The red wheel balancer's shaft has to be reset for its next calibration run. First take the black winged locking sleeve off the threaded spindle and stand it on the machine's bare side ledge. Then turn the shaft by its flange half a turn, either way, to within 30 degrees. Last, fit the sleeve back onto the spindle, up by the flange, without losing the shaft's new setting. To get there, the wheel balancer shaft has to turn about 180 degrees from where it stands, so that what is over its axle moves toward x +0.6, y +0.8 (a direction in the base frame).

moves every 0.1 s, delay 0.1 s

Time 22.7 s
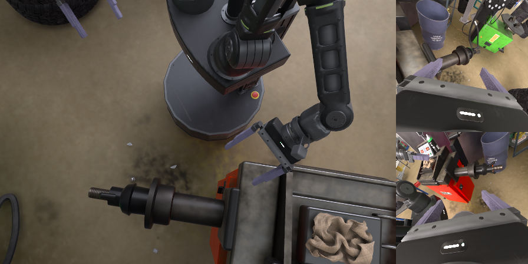C578 R433691359543559432410529468110e468618450 L530698263434566464439481577110e548614357

hold
L494502497499501499500
L485505492497504498500
L473510486495506496500
L464513480494508494500
L458515478492509493500
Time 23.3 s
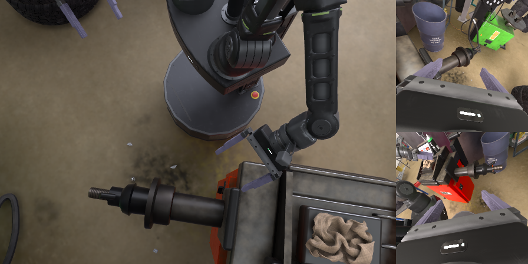C578 R433691359543559432410529468110e468618450 L519702257435568466445489583110e551614352

L455516478490508493500
L454516480489507492500
L454516481489506492500
L454516483488506492500
L453516486487505491500
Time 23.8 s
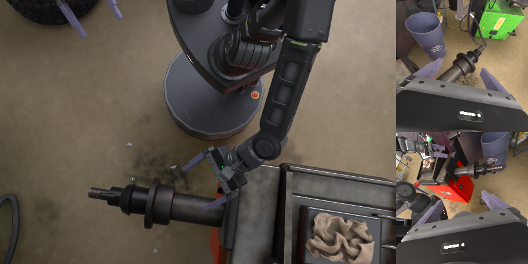C578 R433691359543559432410529468110e468618450 L494711245440570462458513590110e553614338

L455515490487504491500
L460512494488503491500
R501499501 L465510496489502492500
L475507499491501493500e504506477
L485505501494500495500e506506483
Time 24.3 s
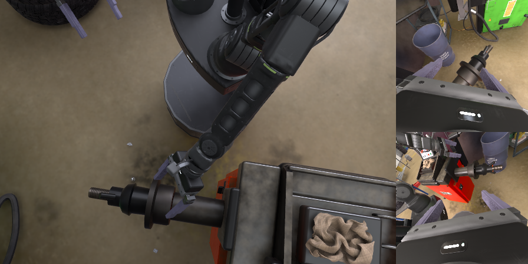C578 R433691359543559432410529468110e468618450 L474718241450571451467537587110e552616324

L488502501495500496500e501504487
L488502501495500496500
L487502501496501497500
L488503501496501497500
L483504502493500494500
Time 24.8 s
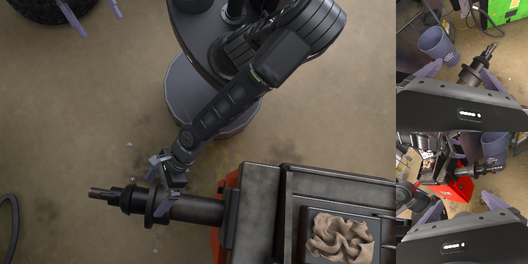C578 R433691359543559432410529468110e468618450 L467720241454570445471546584110e549618318

L473506505490500491500
L467508507488500488500
L466508508486500487500
L467507510486500488500
L469505511486500488500
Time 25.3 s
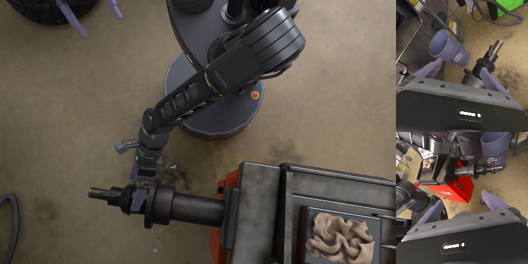C578 R433691359543559432410529468110e468618450 L450725244469564430483569571110e528621309

L470504512486500488500
L471504512486500488500e448516502
L472504512486499489500
L473503513486499490500
L478503511487500491500
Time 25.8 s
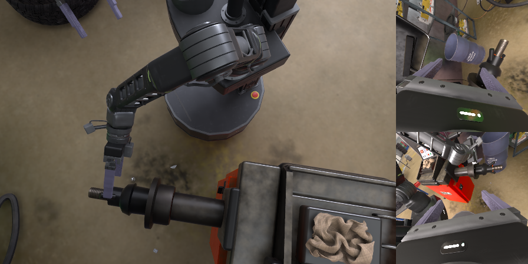C578 R433691359543559432410529468110e468618450 L434727251483550415500586550110e501630310

L484502508490500493500
L491501505494500496500
L496500502498500499500
L500499500
hold
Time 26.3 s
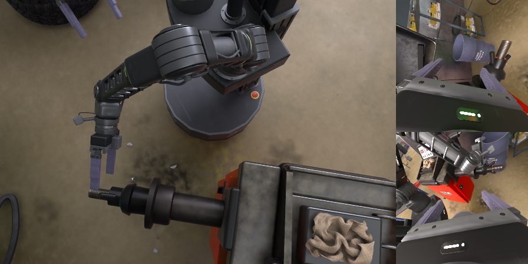C578 R433691359543559432410529468110e468618450 L428728253486542410507591542110e492635312

hold
hold
hold
L502499500
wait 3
R501501500 L501501500
R501504500e499505499 L501504500e500505500
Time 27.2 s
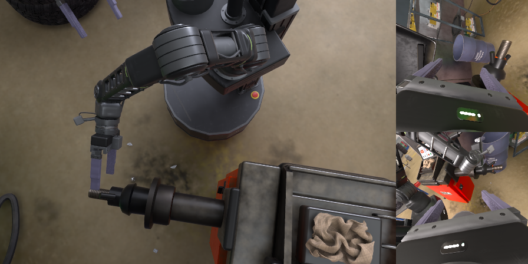C578 R433691359543559432410529468110e468618450 L429728253486542410507591542110e493635312

R501510500e500511500 L501509500e500511500
R501515500e500517500 L501515500e500517500
R501519501e499520500 L501519500e499520500
R501524501e498521499 L501524500e497523500
R501525500e498521498 L501525501e497523500
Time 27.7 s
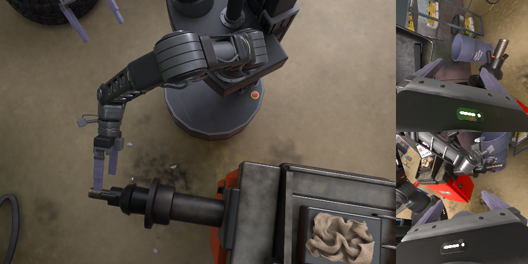C578 R433699359543559432410529468110e468626450 L429736253486542410507591542110e492644312

R501522500e499521499 L501522501e499522500
R501519500e500521500 L501519500e500521500
R501520501e499521500 L501520500e500521500
R501520500e500521500 L501519500e500521500
R501520500e500521500 L501519500e500521500
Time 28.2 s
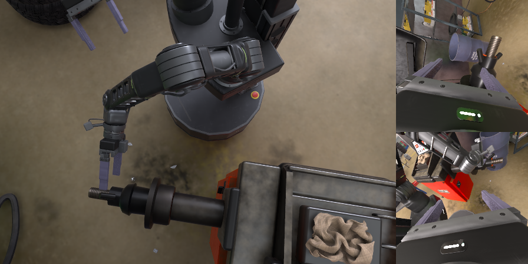C578 R433712359543559432410529468110e468638450 L429749253486542410507591542110e492656312

R501520500e500521500 L500520500e500521500
R501520501e500521500 L500521500e499522499
R501520500e499521500 L501520500e500521499
R501520500e499520499 L501519500e500520500
R501520501e499520499 L501519501e500520500
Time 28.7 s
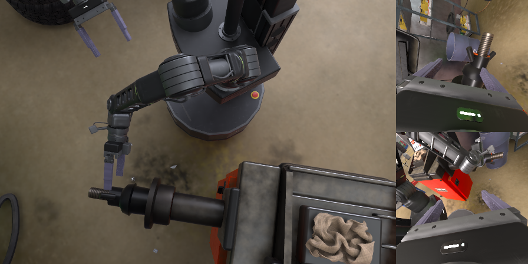C578 R433723359543559432410529468110e468649450 L429761253486542410507591542110e492667312

R502518500e500520500 L501519501e500520500
R501519500e500520500 L501519500e500520500
R501519500e500520500 L501518500e500520500
R501519500e499520500 L501519500e500520500
R500519501e500520500 L501519500e500520500
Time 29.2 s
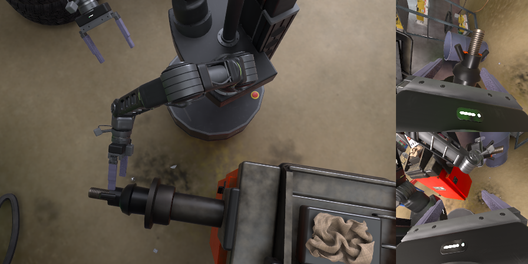C578 R433734359543559432410529468110e468660450 L429771253486542410507591542110e492678312

R500516501e501520500 L501517500e501519500
R501511500e502519501 L501511500e504516501
R501506500 L500505500e503509501
hold
hold
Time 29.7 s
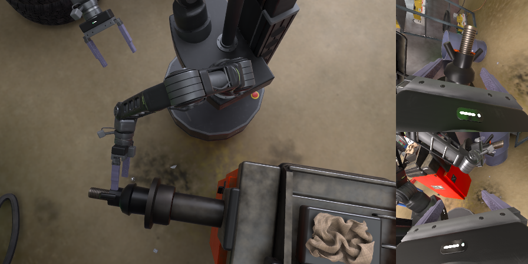C578 R433740359543559432410529468110e468668450 L429778253486542410507591542110e493684312

hold
hold
L501500501
L500503495
L498508485
L497512475
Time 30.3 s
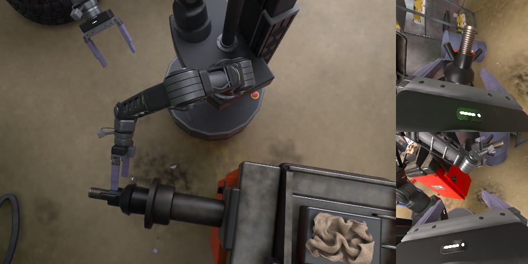C578 R433741359543559432410529468110e468668450 L428779251486542411507591542110e492686311

L496514470
L496514471
L496513474
L496510478
L497508480
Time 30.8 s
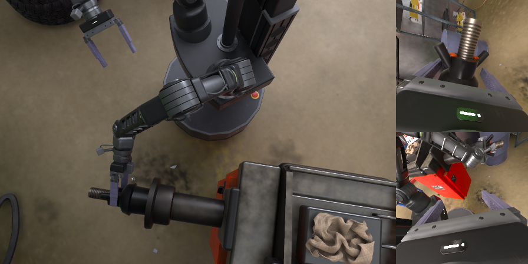C578 R433741359543559432410529468110e468668450 L426787236486542410507591542110e488693306

L499506486
L500503494
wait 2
L501499501500500500460
L501499501500500500460
L500499501500500500460
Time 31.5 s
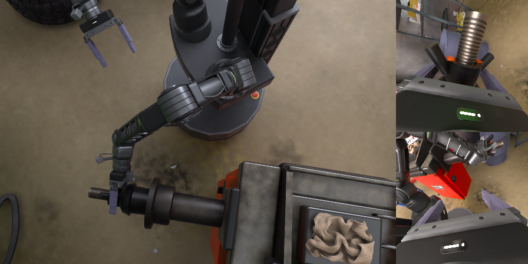C578 R433741359543559432410529468110e468668450 L425789231486542410507591542110e488695304

hold
hold
L501499500500500500460
L501499500500500500490
L501499500500500500490
L501499500500500500490
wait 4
L488498502499500501500
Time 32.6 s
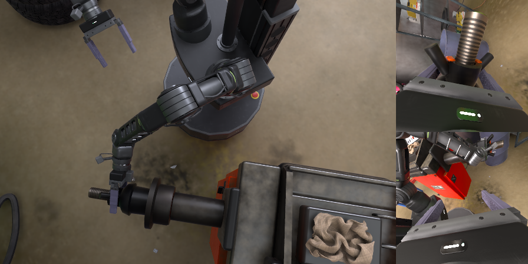C578 R433741359543559432410529468110e468668450 L425789231486542411507591542097e487695304

L474498504498500501500
L460498507497501501500
L453498508496501501500
L448497509496501501500
L448497509496500501500
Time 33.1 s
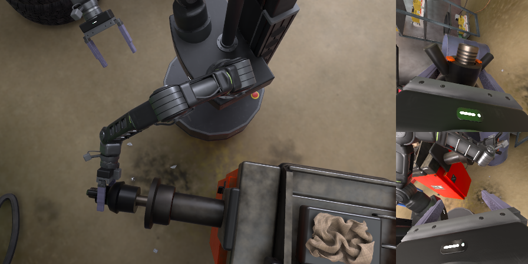C578 R433741359543559432410529468110e468668450 L408789233486538409506593537097e476706309

L449497509496500501500
L450497509496501501500
L453497509497501501500
L457497509498501501500
L462496511499504502500
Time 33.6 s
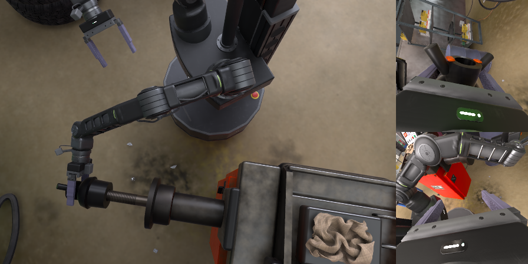C578 R433741359543559432410529468110e468668450 L381788237486532406505595532097e465732317

L466494515499508503500
L468493518500510504500
L470491519500511504500
L479479525500510504500
L490464529500507502500
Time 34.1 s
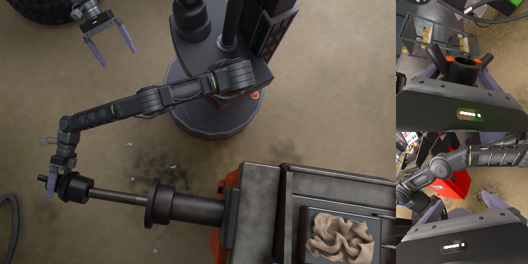C578 R433741359543559432410529468110e469668450 L363787246469531410504595531097e463734321

L501453531500504500500
L510452529500500500500
L524453517497496502500
L537458504495493505500
L546464492494491508500
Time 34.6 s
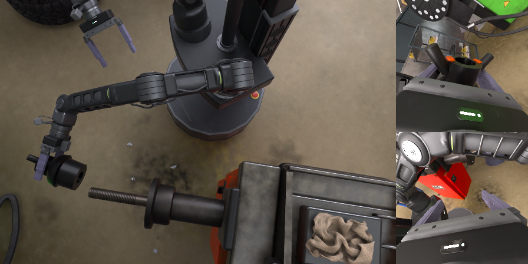C578 R433741360543559432410529468110e468668450 L368764259466527410499596529097e469708323

L550467486494489510500e516467505
L552469484493488510500e513471515
L553469485493488510500e512474520
L554470485493487510500e511477522
L554470484493487510500e510481524
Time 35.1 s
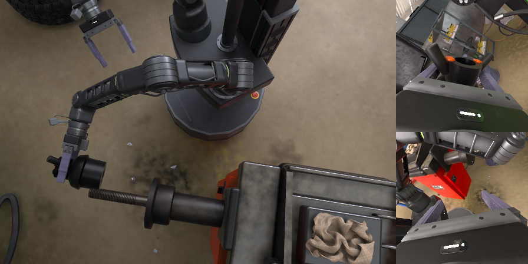C578 R433741359543559432410529468110e468668450 L394748253480510402475596515097e477692331

L554470484493488510500e510484524
L555470485493488510500e509487525
L555470485494487511500e507489525
L554472485494487511500e506493525
L555473485493488510500e504497525
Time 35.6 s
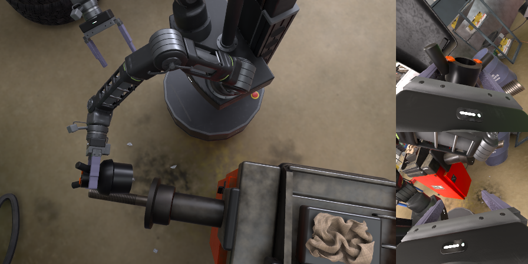C578 R433741359543559432410529468110e468668450 L422734245501496400453588496097e482684344

L555474485493488510500e502500526
L556474485493487511500e502500521
L556475486493487511500e501502516
L556476485493488510500e503499508
L556477485493488510500e504496501
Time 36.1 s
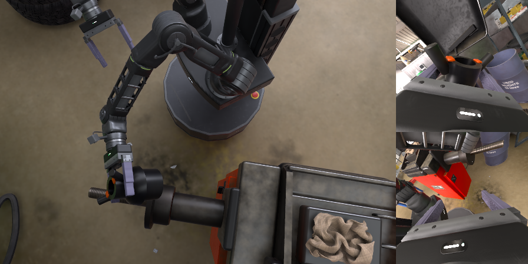C578 R433741359543559432410529468110e468668450 L451722238524487404439575474097e484684354

L557478485493488511500e500500503
L556479486493488511500e500500502
L556480486493488511500e503497494
L556481485494489511500e505494489
L556483486494489511500e505493487
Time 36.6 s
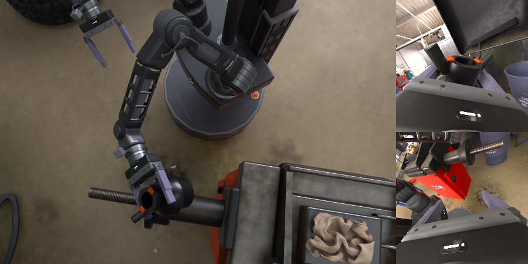C578 R433741359543559432410529468110e468668450 L481712230547482414432555452097e486682352

L556484487494489511500
L556485486493488511500
L555487486493489511500
L555489486494489511500
L556491486494489511500
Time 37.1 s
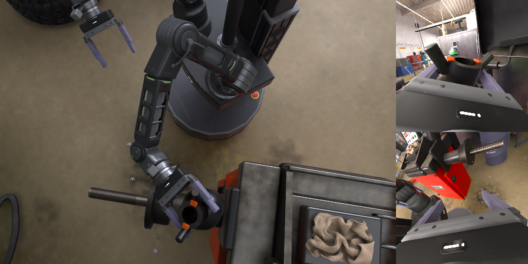C578 R433741359543559432410529468110e468668450 L511705222567485428435533432097e489678343

L555494486494489512500
L555497487494489512500
L555499487494490511500
L554502487495490510500
L552508488495490510500
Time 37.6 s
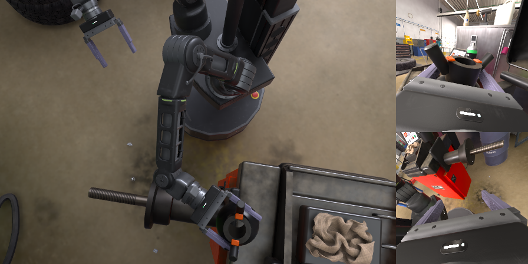C578 R433741359543559432410529468110e468668450 L542704214583493445446510417097e495676328

L545515489495492509500
L527525493497495506500
L510532498
L500531500
L500525502e489512493
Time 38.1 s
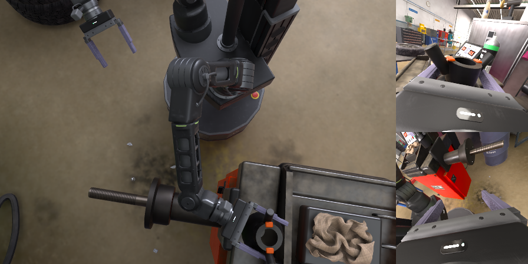C578 R433741359543559432410529468110e468668450 L558717210589499455455500411097e494681317

L500513502
hold
hold
hold
hold
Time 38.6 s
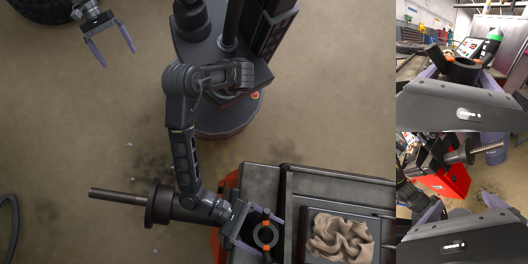C578 R433741359543559432410529468110e468668450 L558722210589500454454500411097e492683316

hold
L499497502
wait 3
L501500501500500501500
L501504501
L501505501
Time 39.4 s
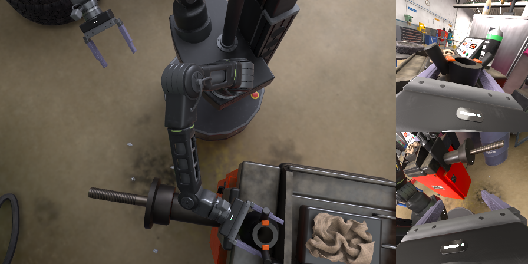C578 R433741359543559432410529468110e468668450 L558723211589500454454500411097e492683316

L501505501500500501500
L501505502
L501506502500500501513
hold
L500500501
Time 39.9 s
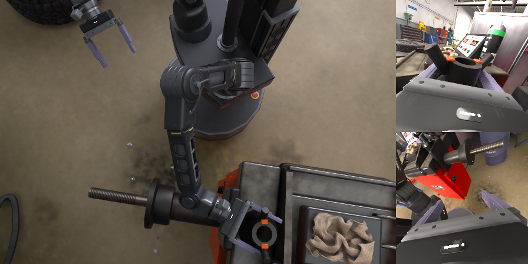C578 R433741359543559432410529468110e468668450 L558727211589501454454499411097e491684315

hold
hold
hold
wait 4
L502500500
hold
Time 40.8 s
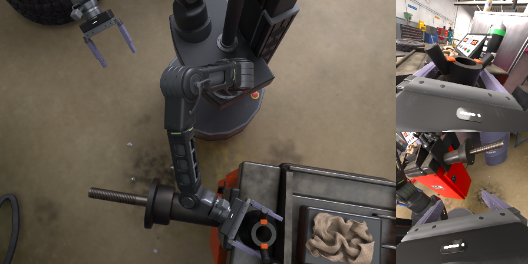C578 R433741359543559432410529468110e468668450 L558727211589501454454499411110e491684315

hold
L500499501
hold
L499499502
L491499506
L481499511
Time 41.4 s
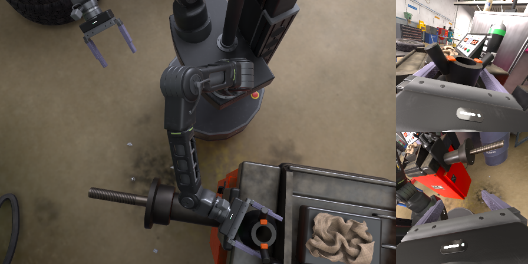C578 R433741359543559432410529468110e468668450 L556727212589501454454499411110e491684316

L473499515
L469500518500500500460
L467501522501500500460
L468502526502501500460e494497524
L470506534505504499500e490498536
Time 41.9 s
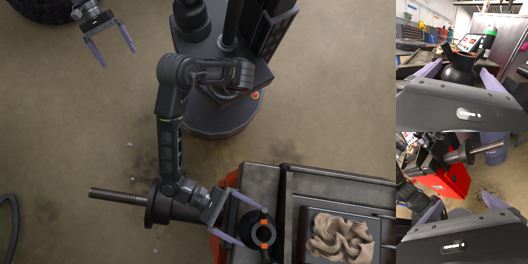C578 R433741359543559432410529468110e468668450 L539728222588502453453501412108e488683326

L473510541507506499460e496495543
L474514543507507500460e505491541
L474518541508508500460e504495540
L474524538508508500460e499502539
L475530536507507501460e500503531
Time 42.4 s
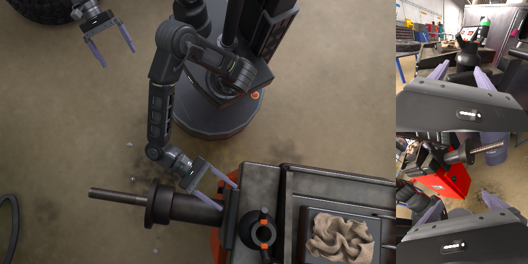C578 R433741359543559432410529468110e468668450 L523737244580508441440513421064e487681349

L476535532507508502460e501502521
L477539528507508502460
L477542525507508502460
L477543523507508502463
L478544521507508502500e494507502
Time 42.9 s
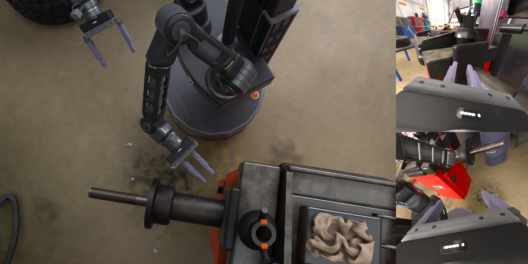C578 R433741359543559432410529468110e468668450 L509758259570518431428520433019e485684358

L477545520508508502500
L475545518508509502500
L474545516507509502500
L472545512507509502500
L469544508508509502500
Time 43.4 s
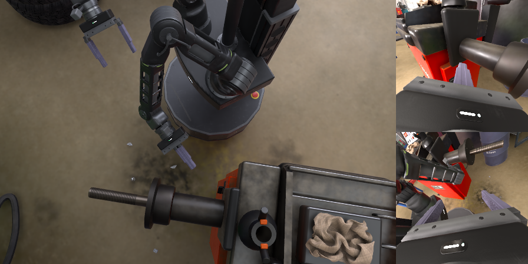C578 R433741360543559432410529468110e468668450 L495783268557529423418526449000e478692360

L466541501508509503500
L462537493507509503500
L459530484506508503500
L459523477505508504500
L464516474504507504500e490514487
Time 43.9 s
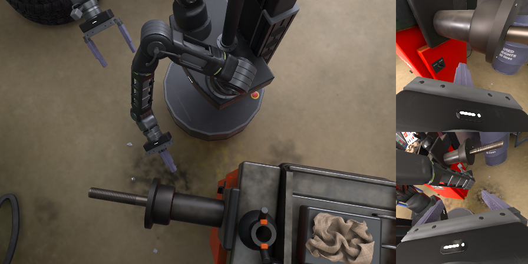C578 R433741359543559432410529468110e468668450 L474802262543540419410527466000e470703354

L470508474502505503500
L482499480501503502500
L493494487
L498494493
L500497497500501500500
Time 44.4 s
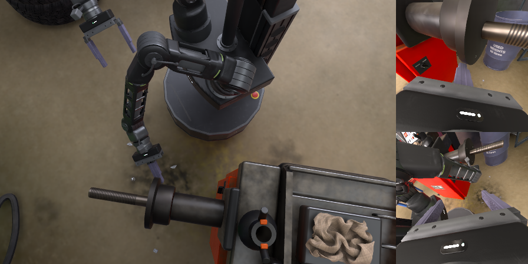C578 R433741359543559432410529468110e468668450 L465803253538544418408525470000e468705349

L501497499
L501497499
L501497499
L501494502
L502489505500500500500
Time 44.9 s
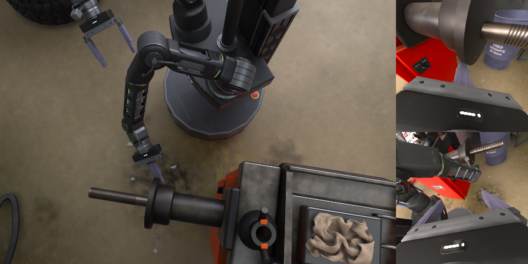C578 R433741359543559432410529468110e468668450 L465803254538544418408525471000e468704350

L502484508501500500500
L503480509502500500500
L503475509502500500500
L502470507502500499500
L502467503502500499500
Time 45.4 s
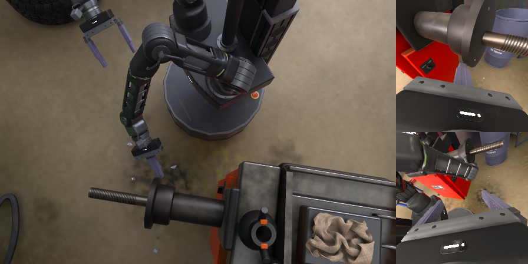C578 R433741360543559432410529468110e468668450 L466792259538548421408528472000e476692350

L501467499503500499500
L500468494503500500500
L499470490503500500500
L499471486503501499500
L498473482503501499500e514488490
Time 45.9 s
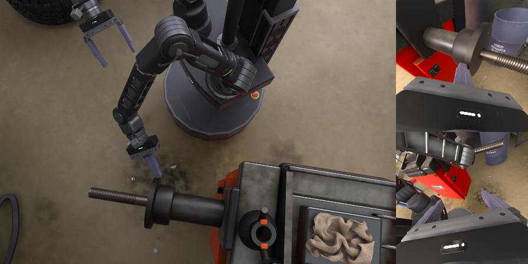C578 R433741360543559432410529468110e468668450 L466775257539552424408531474000e487680345

L498474479503500500500
L497476478503500500500
L497479476503501500500
L497480476503501500500
L496484473503500500500
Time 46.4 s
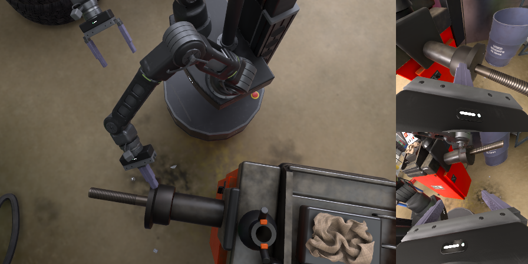C578 R433741360543559432410529468110e468668450 L464763246539557427409533476000e493676337

L496488471503500499500
L496493470504500499500
L496497470504500500500
L496501469503500500500
L496505470503501500500
